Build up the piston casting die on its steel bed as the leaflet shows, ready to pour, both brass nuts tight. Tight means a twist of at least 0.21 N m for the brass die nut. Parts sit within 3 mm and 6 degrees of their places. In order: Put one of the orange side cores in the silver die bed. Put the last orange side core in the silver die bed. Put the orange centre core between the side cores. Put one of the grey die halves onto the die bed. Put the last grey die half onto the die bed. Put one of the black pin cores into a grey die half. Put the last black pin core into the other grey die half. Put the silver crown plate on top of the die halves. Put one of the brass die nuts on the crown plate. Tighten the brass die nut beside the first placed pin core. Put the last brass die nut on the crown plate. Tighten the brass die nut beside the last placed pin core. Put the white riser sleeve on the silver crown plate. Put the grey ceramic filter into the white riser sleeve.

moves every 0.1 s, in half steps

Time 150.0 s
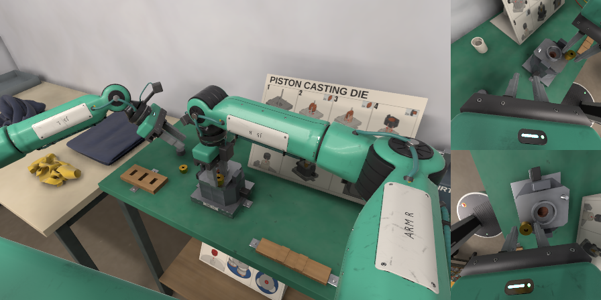C538 R486630384501600500544500590036e561579328 L461622416568573500500500400030e345592367

R501498499501390501500
R501498499500390500500
R501498499500388500500
R500498497501388501500
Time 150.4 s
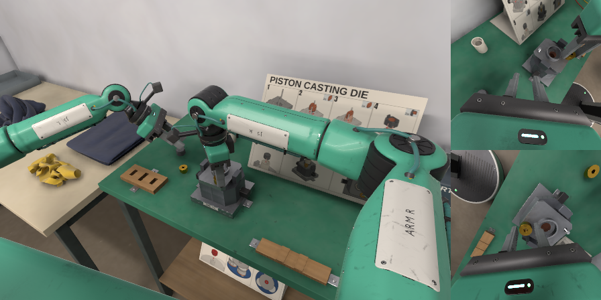C538 R486630384500600500474500597036e561577328 L461622416568573500500500400030e345592367

R501498496501390501500
R501498496500390500500
R503498497500388500500
R501498499501388499500
